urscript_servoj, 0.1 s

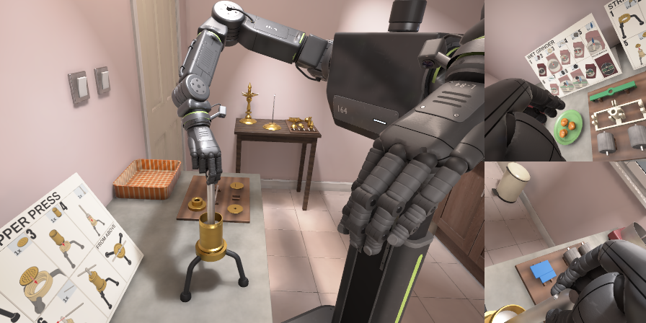R joints -67 146 44 102 150 -30 -69, 478 -75 302, 1 3 -100, 0 100 3, 10, tips 13 27 104, 20 51 105, 5 50 105, -9 36 47, -18 35 43. L joints 145 85 -129 124 79 -72 41, 453 345 461, 0 0 -100, -100 0 0, 81, tips 13 10 103, 18 -89 104, 3 -90 105, -11 -90 102, -24 -88 86. Torso joints 887. Base. Camera 669 479 599, -40 -82 -40, -91 42 4
servoj([-1.1614, 2.5567, 0.7697, 1.7716, 2.6238, -0.5270, -1.2118]) # right
rq_move(222) # right
set_thumb([0.013, 0.027, 0.104]) # right
set_index([0.020, 0.051, 0.105]) # right
set_middle([0.005, 0.050, 0.105]) # right
set_ring([-0.009, 0.036, 0.047]) # right
set_little([-0.018, 0.035, 0.043]) # right
servoj([2.5328, 1.4824, -2.2471, 2.1692, 1.3842, -1.2579, 0.7074]) # left
rq_move(0) # left
set_thumb([0.013, 0.010, 0.103]) # left
set_index([0.018, -0.089, 0.104]) # left
set_middle([0.003, -0.090, 0.105]) # left
set_ring([-0.011, -0.090, 0.102]) # left
set_little([-0.024, -0.088, 0.086]) # left
set_torso([0.887])
set_base([0.000, 0.000, 0.0000])

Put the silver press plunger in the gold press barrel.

servoj([-1.1547, 2.5590, 0.7668, 1.7707, 2.6329, -0.5296, -1.2159]) # right
rq_move(255) # right
set_thumb([0.014, 0.043, 0.099]) # right
set_index([0.018, 0.041, 0.101]) # right
set_middle([0.005, 0.043, 0.101]) # right
servoj([2.5343, 1.4815, -2.2478, 2.1706, 1.3844, -1.2582, 0.7094]) # left
set_torso([0.883])
set_base([0.000, 0.000, -0.0003])
